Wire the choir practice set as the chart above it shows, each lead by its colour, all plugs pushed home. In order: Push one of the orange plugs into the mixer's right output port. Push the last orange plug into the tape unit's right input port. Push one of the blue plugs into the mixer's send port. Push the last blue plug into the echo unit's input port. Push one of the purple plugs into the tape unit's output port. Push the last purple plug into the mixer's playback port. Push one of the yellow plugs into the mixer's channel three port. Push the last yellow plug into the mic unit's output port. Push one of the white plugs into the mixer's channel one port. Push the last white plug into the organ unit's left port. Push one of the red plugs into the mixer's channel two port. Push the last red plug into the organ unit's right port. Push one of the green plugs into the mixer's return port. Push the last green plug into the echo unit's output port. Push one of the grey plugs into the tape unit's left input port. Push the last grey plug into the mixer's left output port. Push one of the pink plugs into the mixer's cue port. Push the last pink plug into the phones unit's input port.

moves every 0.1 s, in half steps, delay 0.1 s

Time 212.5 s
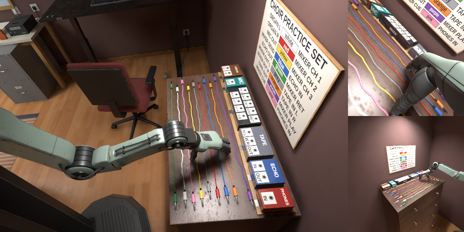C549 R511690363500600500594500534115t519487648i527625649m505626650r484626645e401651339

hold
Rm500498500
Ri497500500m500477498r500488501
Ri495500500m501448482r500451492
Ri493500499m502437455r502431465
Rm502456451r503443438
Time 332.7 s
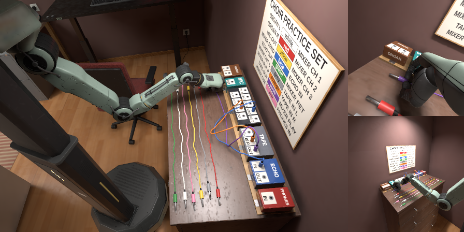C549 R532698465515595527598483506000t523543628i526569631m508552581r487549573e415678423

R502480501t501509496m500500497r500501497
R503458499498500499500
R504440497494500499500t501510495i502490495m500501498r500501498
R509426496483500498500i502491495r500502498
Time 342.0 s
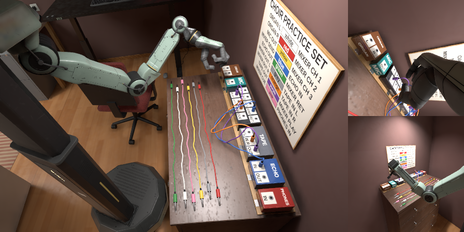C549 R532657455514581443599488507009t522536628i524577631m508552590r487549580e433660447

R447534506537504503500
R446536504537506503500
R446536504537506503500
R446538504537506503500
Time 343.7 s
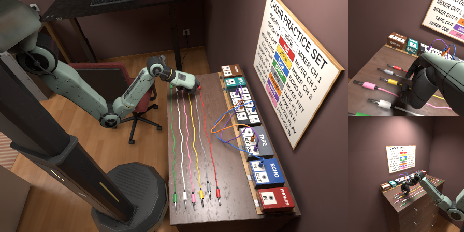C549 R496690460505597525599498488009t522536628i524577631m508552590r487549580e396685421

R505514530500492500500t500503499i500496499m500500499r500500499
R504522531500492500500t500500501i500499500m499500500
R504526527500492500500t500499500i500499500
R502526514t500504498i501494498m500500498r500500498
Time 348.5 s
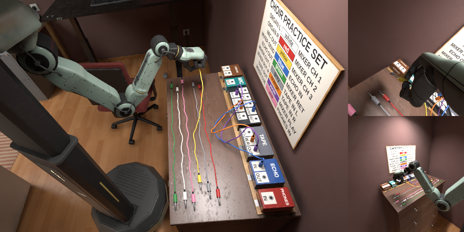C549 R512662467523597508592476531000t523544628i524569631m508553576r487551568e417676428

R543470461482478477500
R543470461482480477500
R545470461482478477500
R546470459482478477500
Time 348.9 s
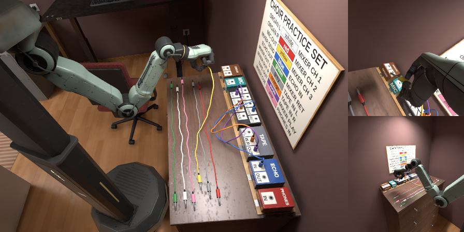C549 R523655458538592500580467550000t523544628i524569631m508553576r487551568e421674424

R547470457482480477500
R548470460482480477500
R548470460482480477500
R546470459482482477500
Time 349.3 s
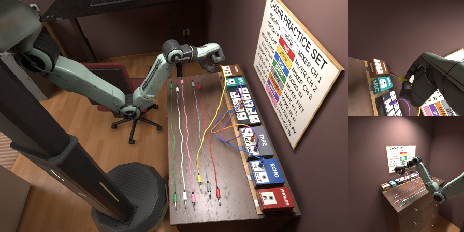C549 R534648449554584496564462567000t523544628i524569631m508553576r487551568e427671419

R545472461482482477500
R544472462482482477500
R542478463482482477500
R539482464482482479500
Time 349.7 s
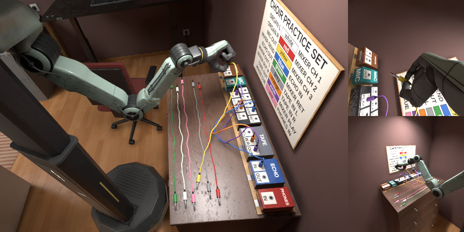C549 R545642440568573494547463580000t523544628i524569631m508553576r487551568e433668414

R537488468483484480500
R536494469483486480500
R534502470482488479500
R529508475482488479500
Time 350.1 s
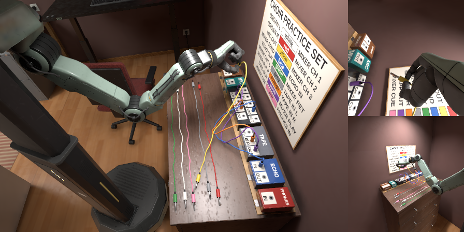C549 R555638433580560494530469590000t523544628i524569631m508553576r487551568e437665409

R526514475482488482500
R524522476482490482500
R523528478482492482500
R521534482482492482500
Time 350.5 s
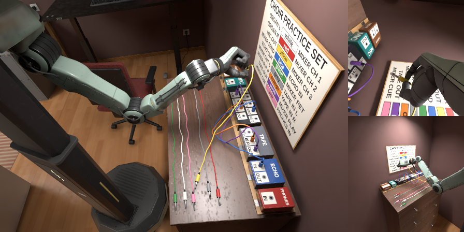C549 R561641427588547494518478596000t523544628i524569631m508553576r487551568e437664406

R518538482484492483500
R515544483485494485500
R515548485485494485500
R514552487485496485500
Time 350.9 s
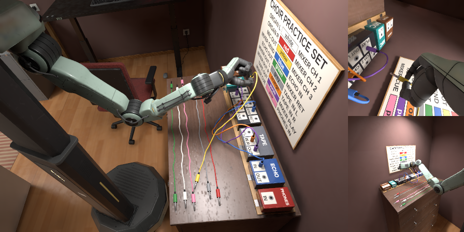C549 R566649423594534494510489599000t523544628i524569631m508553576r487551568e434666404

R513558489487496486500
R508558493491496491500
R503552495494498495500
R501530498
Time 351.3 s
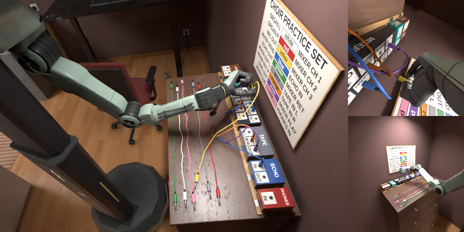C549 R569661420597525495506497600000t523544628i524569631m508553576r487551568e432668403

R500510500
hold
hold
hold
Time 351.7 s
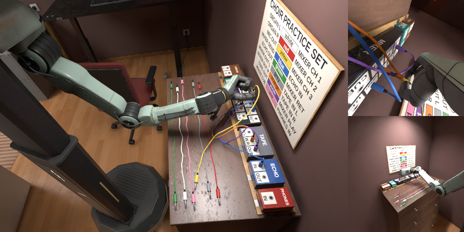C549 R569665420597523495506499600000t523544628i524569631m508553576r487551568e431669403

hold
hold
hold
R499504502
R499510502
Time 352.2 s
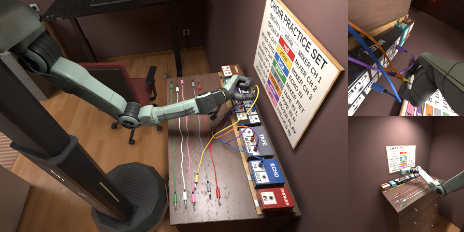C549 R569665420597524495506498600000t523544628i524569631m508553576r487551568e431669403

R500516500
R500518500
R499516502
R499516502
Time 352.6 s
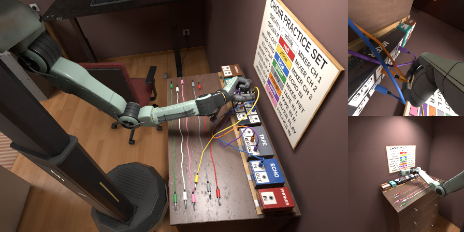C549 R569668420597524495506498600000t523544628i524569631m508553576r487551568e430669404

R499514502
R500512500
R500510500
R499508502
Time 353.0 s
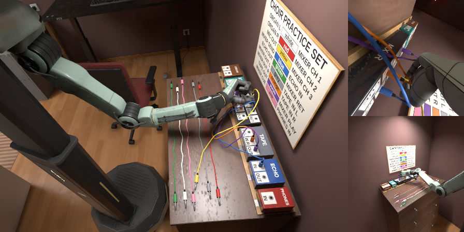C549 R569671420597524495506498600000t523544628i524569631m508553576r487551568e430669404

hold
hold
hold
hold
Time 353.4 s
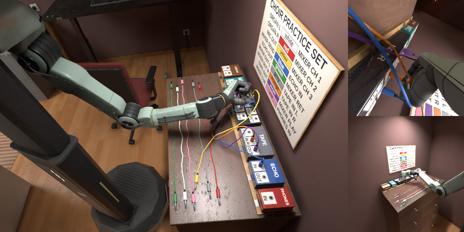C549 R569672420597524495506498600000t523544628i524569631m508553576r487551568e430670404

R500506504
R498510504
R498512504
R498512504
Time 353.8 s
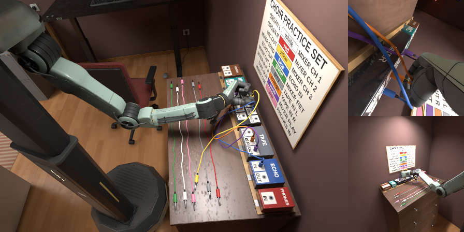C549 R569673420597524495506498600000t523544628i524569631m508553576r487551568e429670404

R498512504
R498514504
R500516504
R501518503
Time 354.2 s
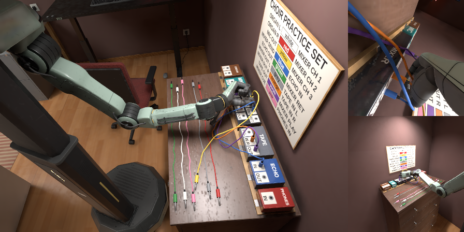C549 R569674420597524495506498600000t522544628i524569631m508553576r487551568e429670404

R501516503
R498516504
R498520504
R499524502
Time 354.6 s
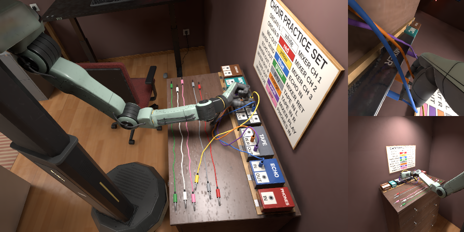C549 R569675420597523495506498600000t522544628i524569631m508553576r487551568e429670404

R501528503
R501530503
R501528503
R499526502
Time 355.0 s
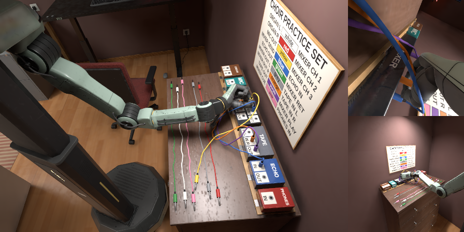C549 R569678420597523495506498600000t520544628i524569631m508553576r487551568e429670404

R499524502
R501526503
hold
hold
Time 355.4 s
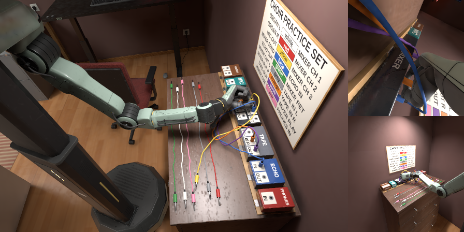C549 R569679420597523495506498600000t520544628i524569631m508553576r487551568e429670404

hold
hold
R501516503t505518490i504482488r500501501
R501510503t504508495i502492494m500500505r500499505
R501504503t503496500i500503498m500498509r500497508
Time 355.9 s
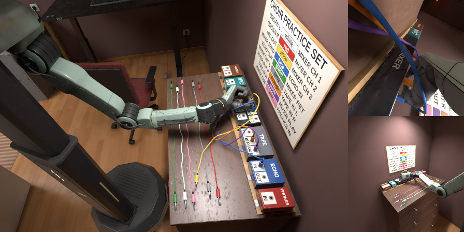C549 R569679420597523495506498600000t519544628i524569631m508553576r487551568e429670404

R499500502t503492501i499508500m500499510r500497509
R499498502t503491502i499508501m500498505r500499507
Rt501493501i499507501m500500503
R499492502t500494501i499506500m500501502
